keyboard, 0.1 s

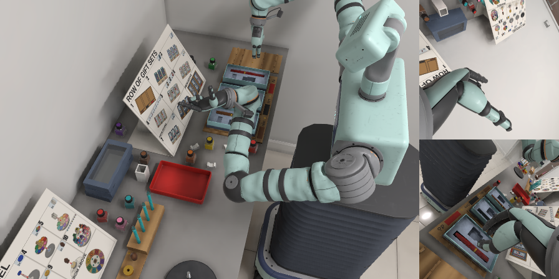R 188 987 1198, 8 98 19, -26 20 -94, 20, tips 13 23 105, 20 55 105, 5 55 105. L -43 767 743, -45 -84 -32, 86 -50 12, 61, tips 13 11 103, 13 -89 104, 5 -37 62. Base. Camera 1142, 0 79 61, 100 0 0

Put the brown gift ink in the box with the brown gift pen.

R> d1 x1 L> d1 x1 B -2 0 0.0
